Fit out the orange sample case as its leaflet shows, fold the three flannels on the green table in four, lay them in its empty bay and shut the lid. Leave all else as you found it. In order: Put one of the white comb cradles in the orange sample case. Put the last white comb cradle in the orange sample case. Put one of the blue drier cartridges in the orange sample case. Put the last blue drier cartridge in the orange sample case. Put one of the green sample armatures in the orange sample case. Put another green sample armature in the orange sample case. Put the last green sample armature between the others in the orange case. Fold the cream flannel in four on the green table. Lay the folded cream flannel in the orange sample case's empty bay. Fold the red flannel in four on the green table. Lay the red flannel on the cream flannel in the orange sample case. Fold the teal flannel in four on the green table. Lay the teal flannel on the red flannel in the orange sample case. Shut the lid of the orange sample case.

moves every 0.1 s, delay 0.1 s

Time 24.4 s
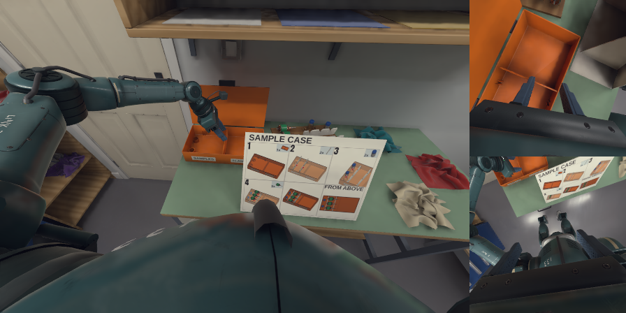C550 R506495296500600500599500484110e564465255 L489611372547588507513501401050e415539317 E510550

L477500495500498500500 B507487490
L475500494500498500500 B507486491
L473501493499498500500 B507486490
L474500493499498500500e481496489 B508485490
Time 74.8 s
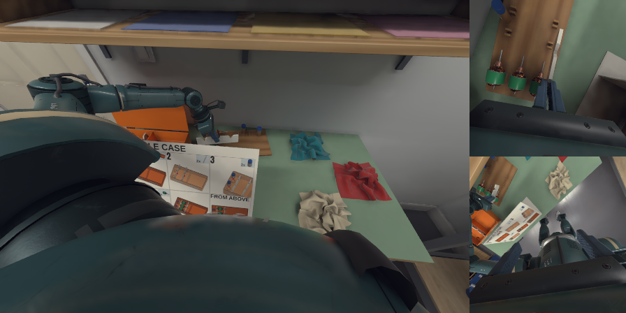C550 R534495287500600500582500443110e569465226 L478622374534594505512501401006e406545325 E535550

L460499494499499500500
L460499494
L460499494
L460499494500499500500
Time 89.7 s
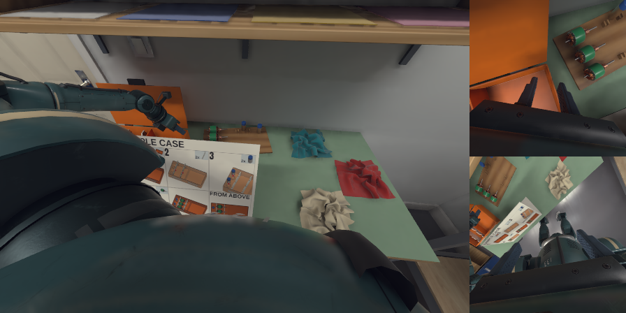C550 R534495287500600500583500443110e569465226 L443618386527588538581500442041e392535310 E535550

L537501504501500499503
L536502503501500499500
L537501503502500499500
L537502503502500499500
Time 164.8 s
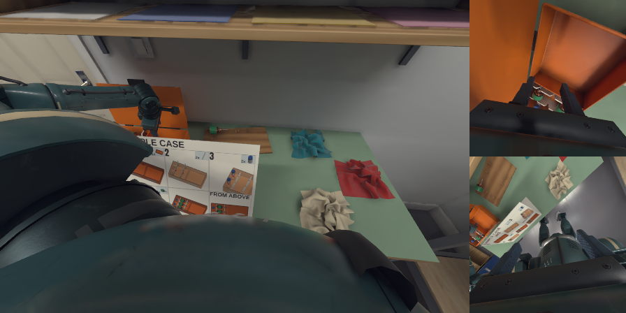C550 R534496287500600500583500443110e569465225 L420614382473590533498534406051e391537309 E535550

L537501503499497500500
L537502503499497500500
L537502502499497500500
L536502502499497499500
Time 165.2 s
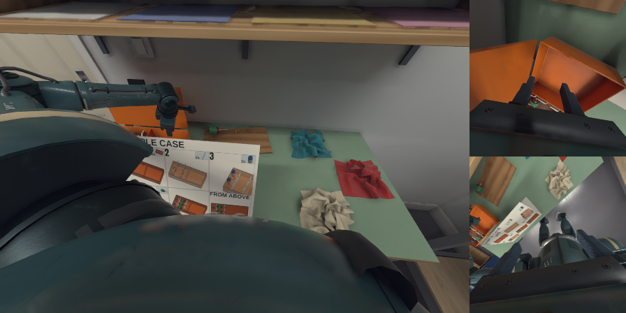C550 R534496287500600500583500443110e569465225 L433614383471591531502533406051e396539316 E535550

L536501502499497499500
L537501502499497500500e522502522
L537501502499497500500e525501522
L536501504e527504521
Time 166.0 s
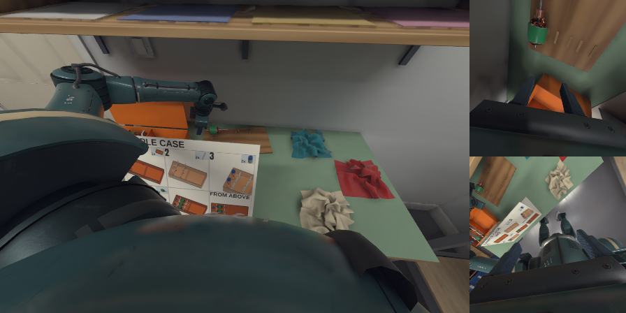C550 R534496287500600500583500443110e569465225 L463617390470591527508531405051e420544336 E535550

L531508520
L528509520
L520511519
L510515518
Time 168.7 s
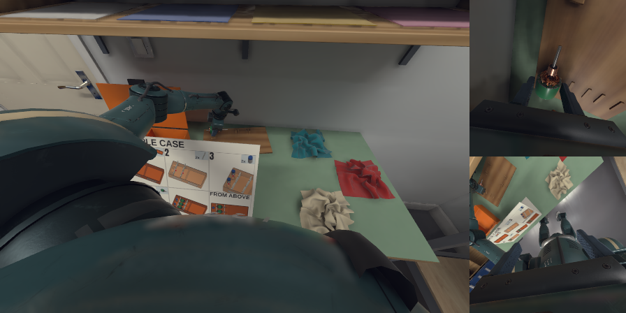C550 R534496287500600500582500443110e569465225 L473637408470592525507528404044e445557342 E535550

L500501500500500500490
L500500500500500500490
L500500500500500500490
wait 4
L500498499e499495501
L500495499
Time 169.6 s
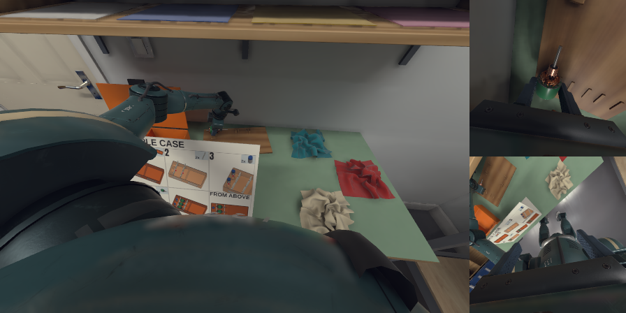C550 R534496287500600500582500443110e569465225 L473637408470592525507528404043e445556342 E535550

L500492500
L500489499
L500482496
L500475491
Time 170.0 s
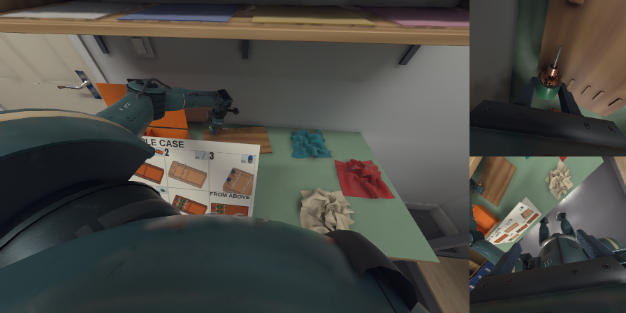C550 R534495287500600500583500443110e569465225 L473634408470592525507528404043e444554342 E535550

L498473483
L495476475
L494477472
L493479471
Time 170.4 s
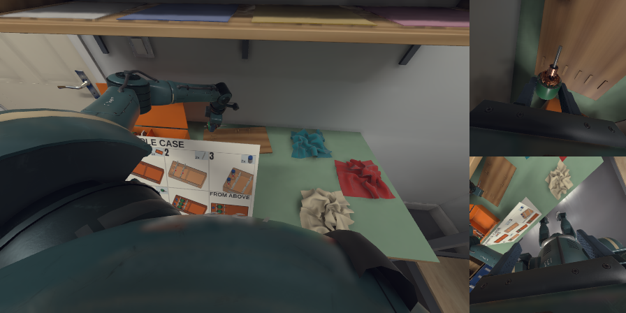C550 R534495287500600500583500443110e569465225 L472625401470592525507528404043e435549341 E535550

L486485475
L477491478499501500500
L471494480498501500500
L471495480498501500500
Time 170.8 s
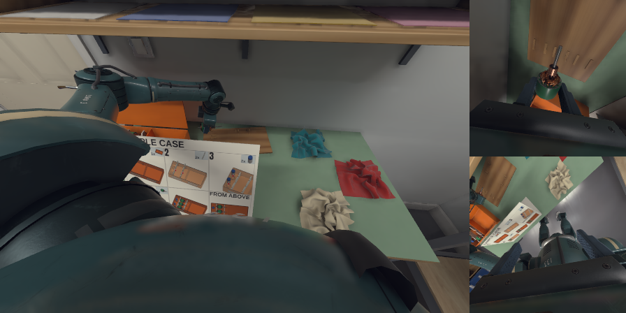C550 R534495287500600500583500443110e569465225 L464618389471593524506527404043e419545335 E535550

L471495479498501500500
L471495480498501500500
L468496487497502500500
L464497494496503500500
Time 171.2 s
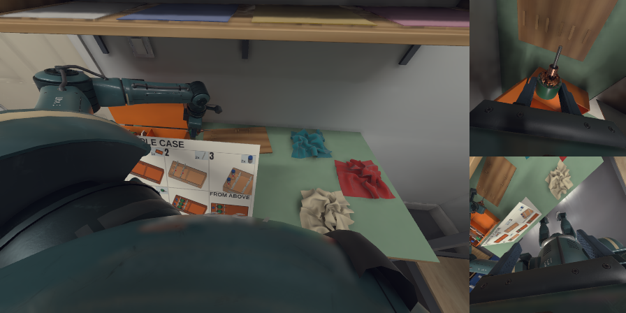C550 R534495287500600500582500443110e569465225 L452616381471593522505524403043e408542327 E535550

L461498498496503500500
L461498498496502500500
L462498498496502501500
L461498498496503501500
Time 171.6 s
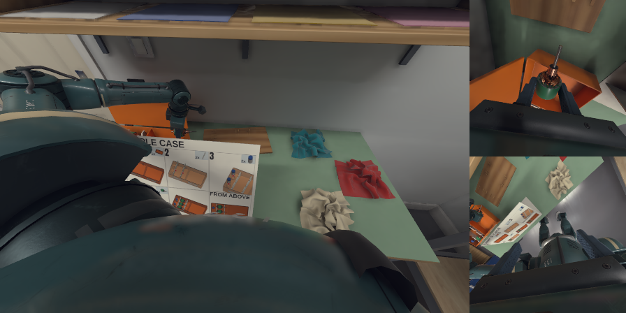C550 R534495287500600500582500443110e569465225 L439616380473594518501519402043e401541322 E535550

L461498498496503500500
L460498497496503500500
L462497497496503500500
L462498498496503501500
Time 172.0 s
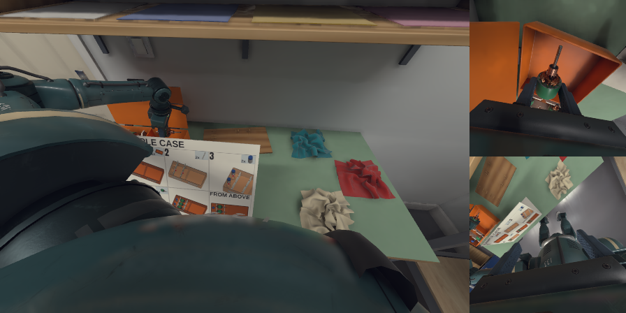C550 R534495287500600500582500443110e569465225 L420616379473595513496513401043e394538313 E535550

L464499499497502500500
L464501500497501500500
L464502501497500500500
L465502502497501501500
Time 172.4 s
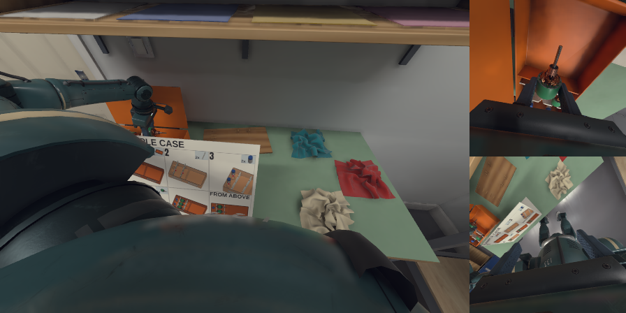C550 R534495287500600500582500443110e569465225 L405616379473596510494508401043e391536309 E535550

L465502501497501501500
L466502501497501500500
L464501501497500500500
L465501502497501500500
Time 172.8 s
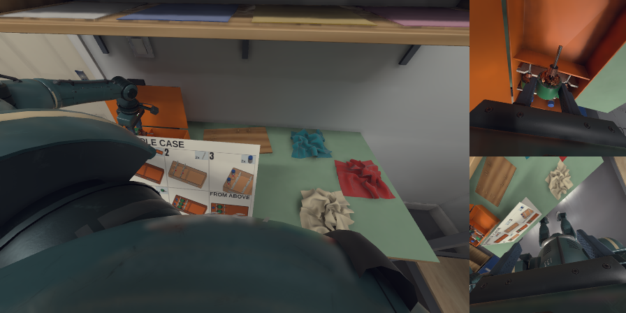C550 R534495287500600500582500443110e569465225 L392617380473596506493504400043e391536309 E535550

L465502501497501501500
L467503501
L474506501499500500500
L484510501
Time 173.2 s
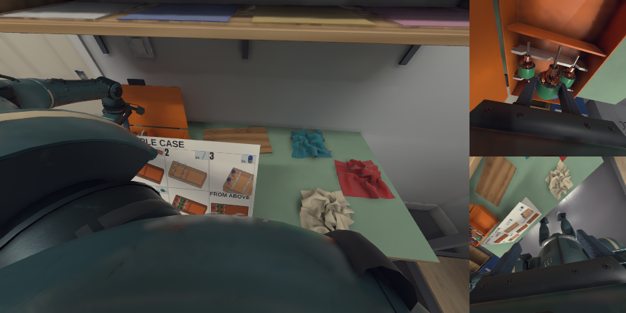C550 R534495287500600500582500443110e569465225 L376619381473596503492501400043e392537310 E535550

L489512501
L490511501
L493507501
hold
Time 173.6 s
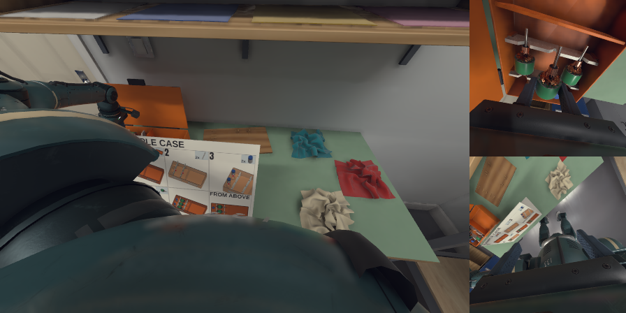C550 R534495287500600500582500443110e569465225 L371624381473596503492500400043e394538313 E535550

hold
hold
L501502500
L501506500500501500500
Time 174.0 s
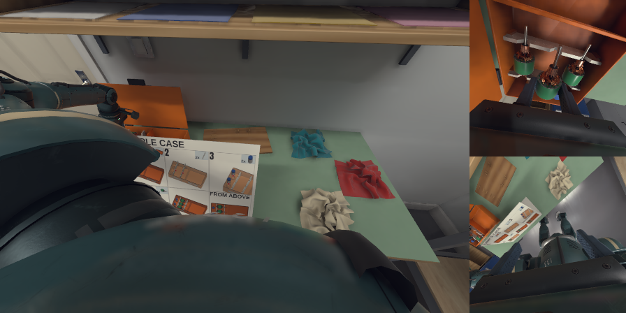C550 R534495287500600500582500443110e569465225 L371624381473596503492501400043e394538313 E535550

L501508500
L501508501501501501500
L501508501
L501508500
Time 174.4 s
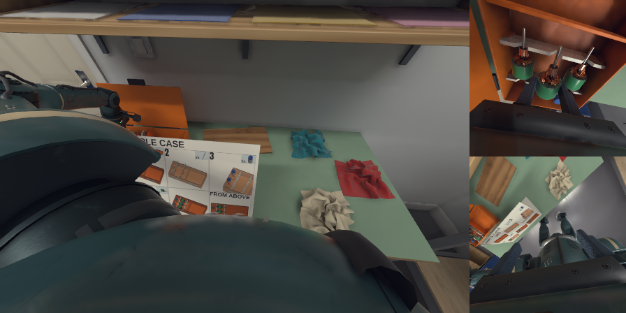C550 R534495287500600500582500443110e569465225 L371628381472596504490501400043e395539314 E535550

L500507499
L501507500
L500507500
L500508500
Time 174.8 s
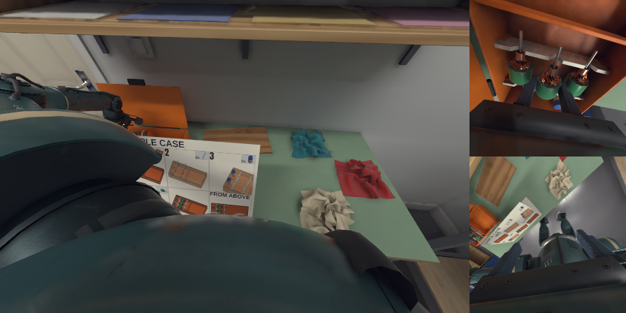C550 R534495287500600500583500443110e569465225 L371632381472596504490501400043e396541316 E535550

L500508500
L501507500
hold
L500500500
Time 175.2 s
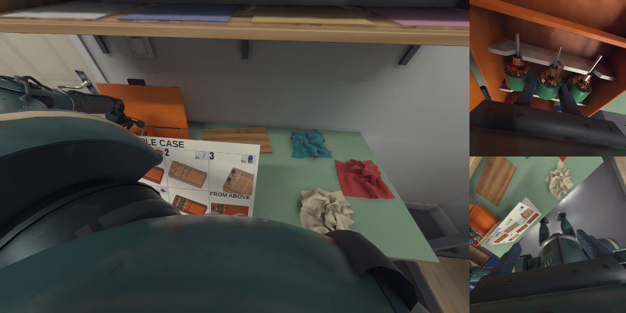C550 R534495287500600500583500443110e569465225 L371635381472596504491501400043e397542317 E535550

L500499500
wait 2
L500500500
L500501500
L500502500
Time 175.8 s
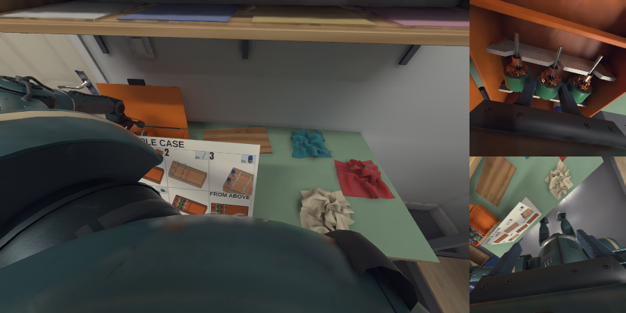C550 R534495287500600500582500443110e569465225 L371635381472596504491501400043e397542317 E535550

L500503500500500500500
L501503501
L501502501
hold
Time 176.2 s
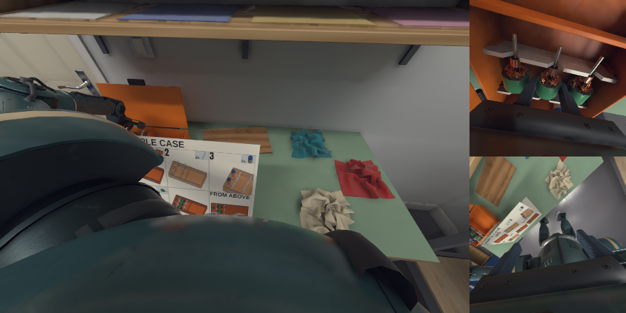C550 R534495287500600500582500443110e569465226 L371636381472596504490501400043e398542318 E535550

hold
hold
L501501500
L500499500
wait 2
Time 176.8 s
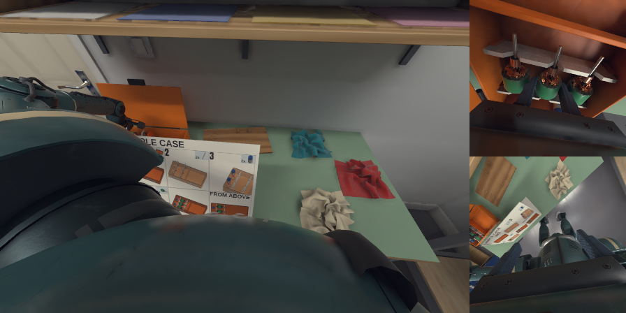C550 R534495287500600500582500443110e569465225 L371636381472596504490501400043e398542317 E535550

hold
L500500500500500500510
L500500500500500500503
hold
hold
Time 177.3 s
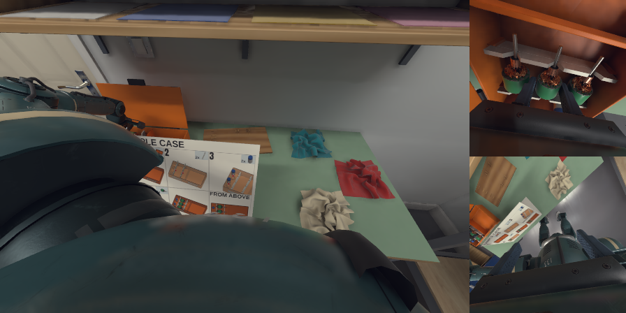C550 R534495287500600500582500443110e569465225 L371636381472596504490501400046e398542318 E535550

hold
hold
L501495500
L503491500
L503488500
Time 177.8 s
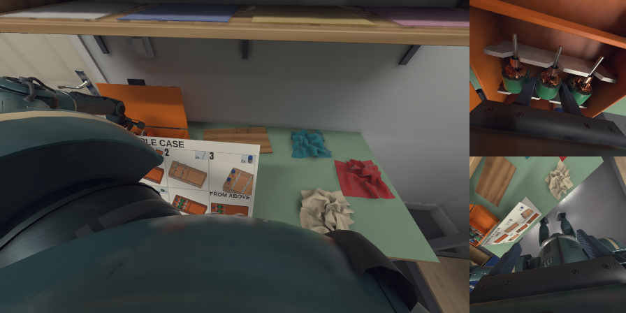C550 R534495287500600500583500443110e569465225 L371635381472596504490501400046e397541317 E535550

L503488499
L503485499
L503482499
L503479500
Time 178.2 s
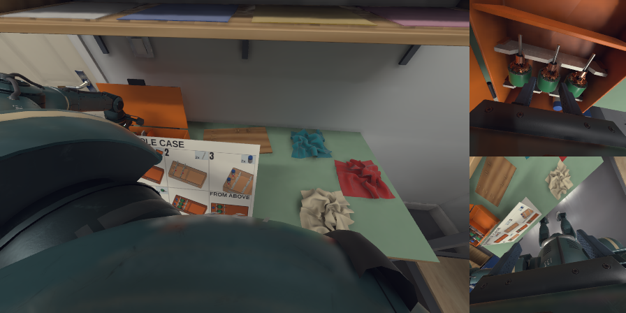C550 R534495287500600500582500443110e569465225 L373629381472596504490501400046e394539314 E535550

L504479500
L507479499
L509479499500499500500
L510478499
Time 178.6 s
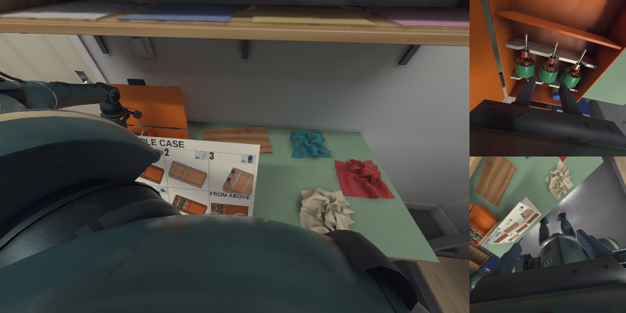C550 R534495287500600500582500443110e569465225 L375621381472596504490501400046e392536310 E535550

L510479499
L507487499
hold
hold
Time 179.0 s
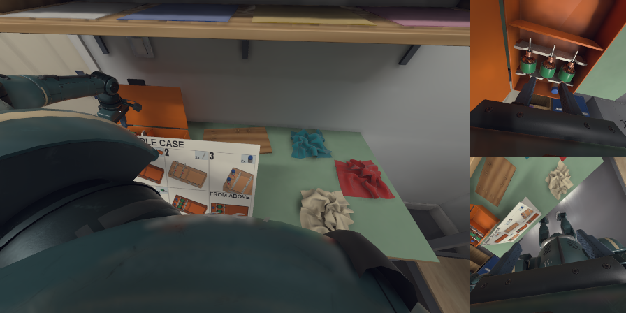C550 R534495287500600500582500443110e569465226 L378613380472596504491501400046e391535308 E535550

hold
hold
L519500499501499499500
L538500498502498498500
L547499498502498498500
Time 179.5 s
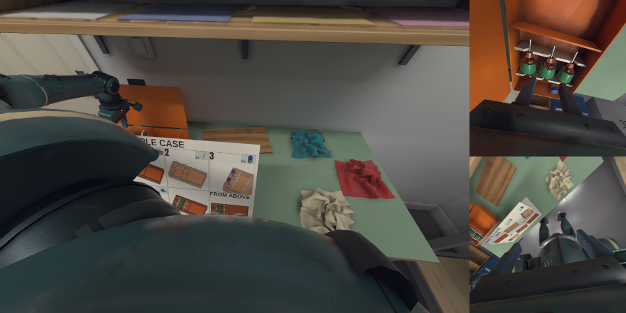C550 R534495287500600500582500443110e569465225 L384614380473596504492502400046e391535308 E535550

L548499497502498497500
L548499497502498497500
L547499497502497497497
L548499498502497497500
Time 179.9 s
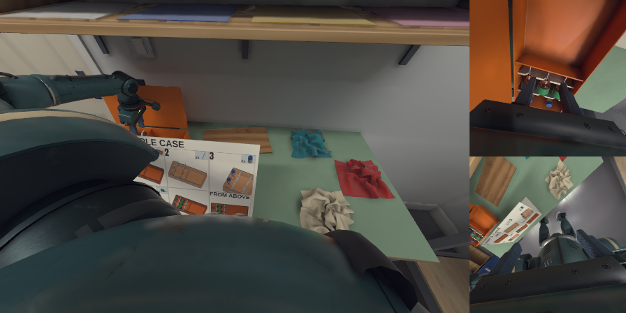C550 R534495287500600500582500443110e569465225 L403613379477597506495505400046e392535309 E535550

L547500498502497497500
L547500498503496497500
L545500499504495497500
L544500499504494497500
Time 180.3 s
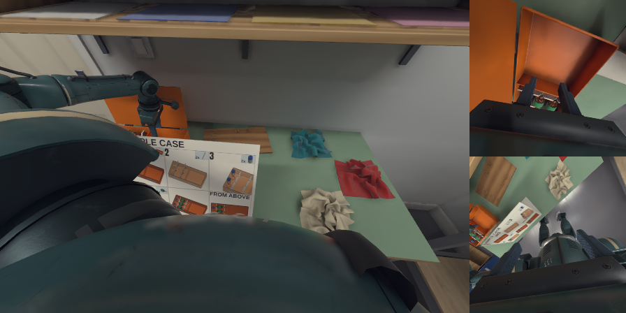C550 R534495287500600500582500443110e569465225 L423613378480598508501509400043e395537314 E535550

L543500500504493497497
L544500500504493497500
L545501500504494497500
L544501499505494497500
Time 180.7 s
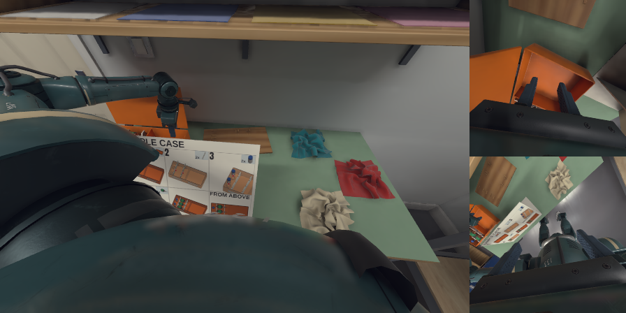C550 R534495287500600500582500443110e569465225 L441613377483598512511514402040e400541320 E535550

L544500499505493497500e517504518
L543500499504493497500
L544499500504494496497
L544500498502495496500
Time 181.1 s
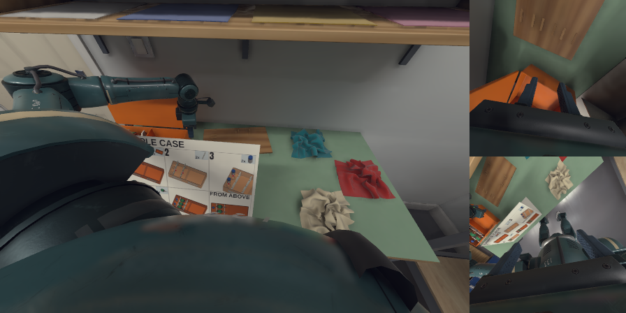C550 R534495287500600500582500443110e569465226 L459613377486598517521520404040e408543328 E535550

L544499497501497495500
L545498496500498495500
L544498495500498495500
L545498495499498494500
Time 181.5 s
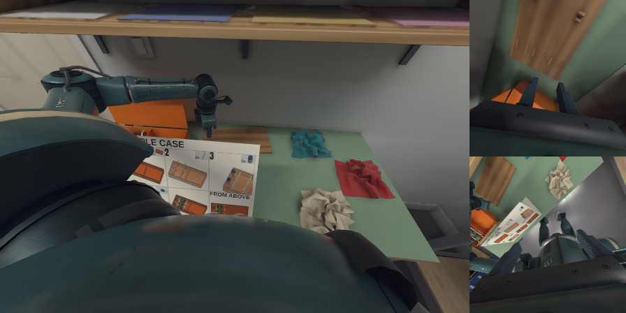C550 R534495287500600500582500443110e569465225 L475612376490598518526520405037e415545332 E535550

L544498496499498494497
L545498496500498494500e528502513
L545498496500497495500
L545498496500497495500
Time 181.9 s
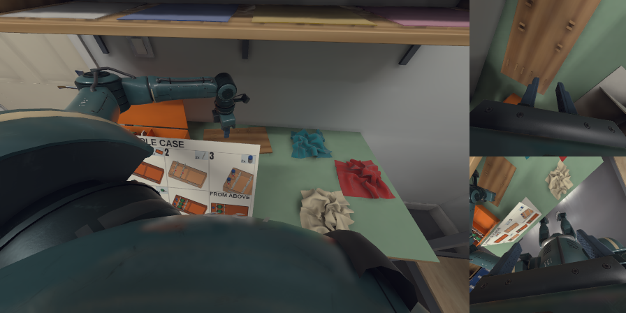C550 R534495287500600500583500444110e569465225 L493611374497599516530516406034e426547338 E535550

L544498495499498495500
L546497492499501495500
L547496489498503495500
L548495487497504496500
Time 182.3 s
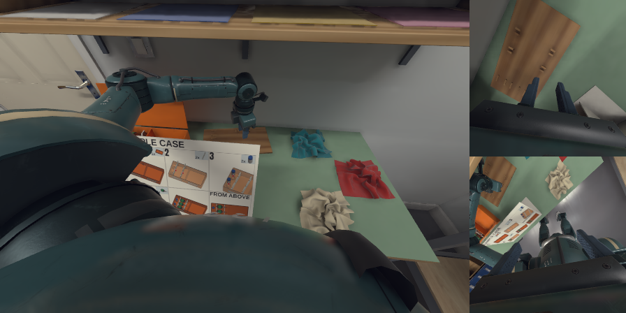C550 R534496287500600500582500443110e569465225 L515610371504599515533513406034e442550343 E535550

L548495487497504496500
L549495487497504496500e538501503
L549495487497504496500e538500501
L548495488497504497500e540499499
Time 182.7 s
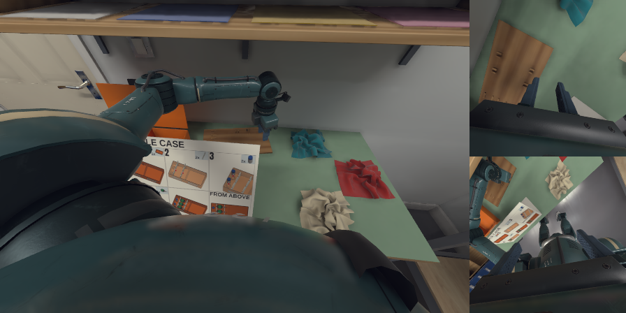C550 R534495287500600500582500443110e569465225 L535608366511599510528507404034e458551344 E535550

L548496487497504497500
L548496487497504496500
L545496488497503496500
L528497492
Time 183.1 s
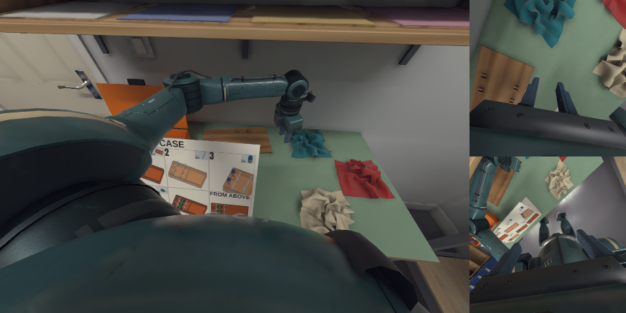C550 R534495287500600500583500443110e568465225 L555606361515599505523501403034e475551342 E535550

L511499496500501499500
hold
L499500501
hold
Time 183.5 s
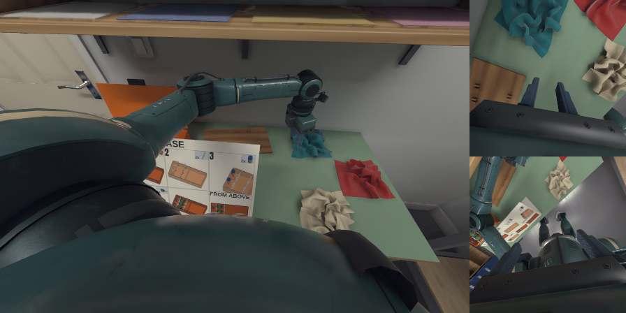C550 R534495287500600500583500443110e569465225 L560606359517598504522500402034e477551341 E535550

B500498501
B500495503
B499492506
B499489508
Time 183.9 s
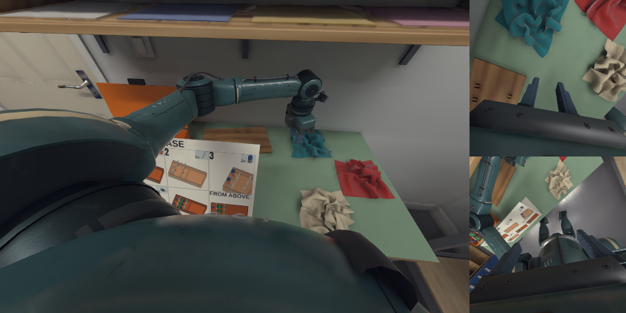C550 R534495287500600500582500443110e569465225 L560606360517598504522500402034e477551341 E535550

B499485511
B499482513
B498479515
B498476517
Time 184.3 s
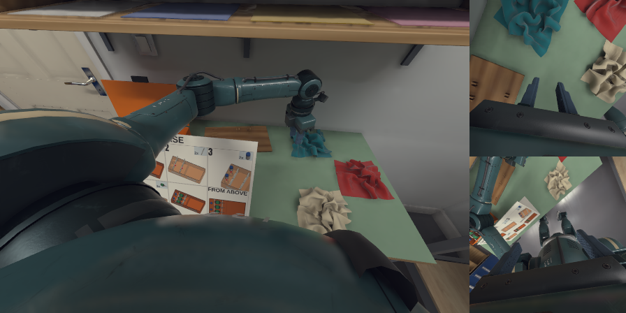C550 R534495287500600500582500443110e569465225 L560606360517598504522500402034e477551341 E535550

B498474519
B498471521
B498469522
B498466524
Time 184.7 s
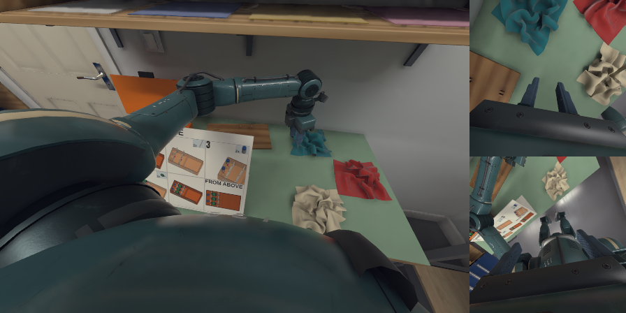C550 R534495287500600500582500443110e569465225 L560606360517598504522500402034e477551341 E535550

B497464526
B497463527
B497462528
B498461528
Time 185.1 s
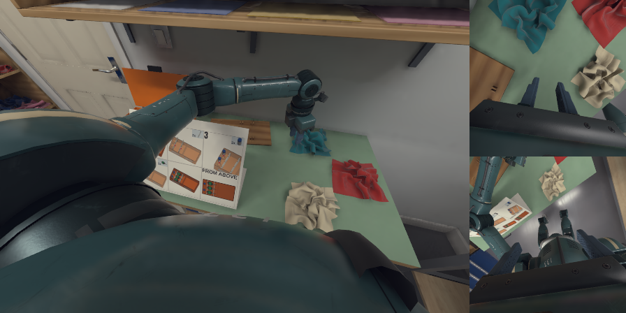C550 R534495287500600500582500443110e570465225 L560605360517598504522500402034e477551340 E535550

B498459529
B497459529
B497459529
B497459530
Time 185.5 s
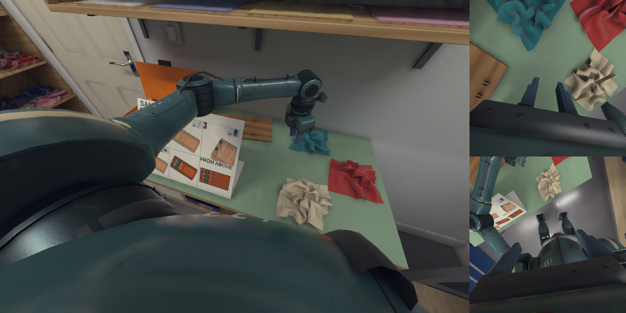C550 R534495287500600500583500443110e568465225 L559606360517598504522500402034e477551341 E535550

B498459530
B498460529
B497461528
B497461528
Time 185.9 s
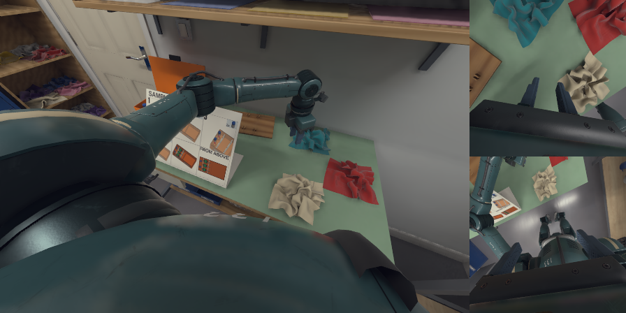C550 R534495287500600500582500443110e570465225 L560606360517598504522500402034e477551340 E535550

B497463526
B498464525
B498467524
B498469523
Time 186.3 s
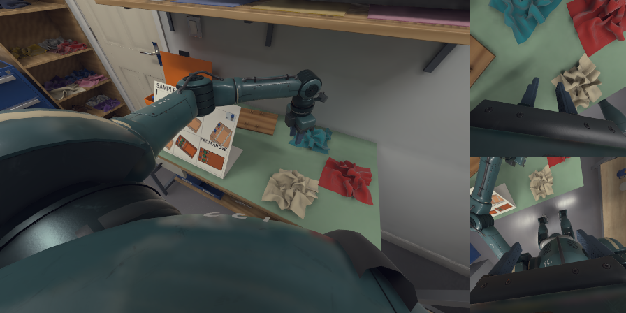C550 R534495287500600500583500443110e568465226 L559606360517598504522500402034e477551342 E535550

B498472521
B498474519
B498476517
B498479514
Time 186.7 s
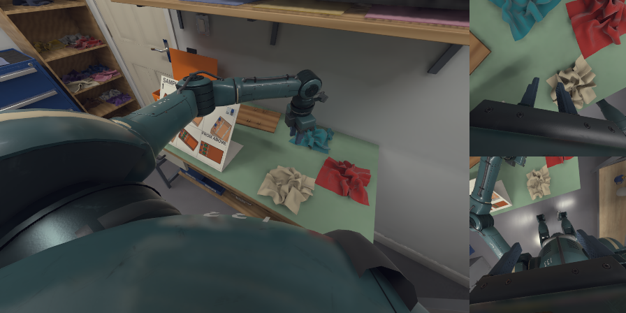C550 R534495287500600500583500443110e569465226 L560606360517598504522500402034e477551341 E535550

B499482512
B499486510
B499489508
B499492506
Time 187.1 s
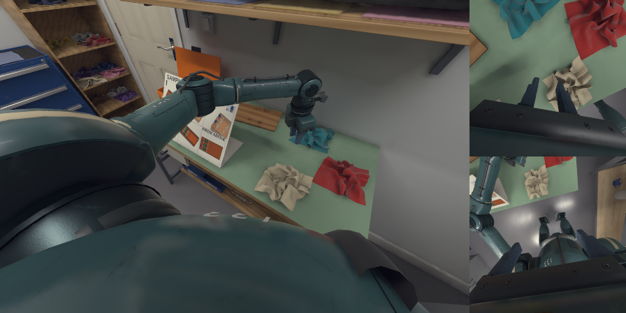C550 R534495287500600500583500443110e568465226 L559606360517598504522500402034e477551342 E535550

hold
hold
hold
hold
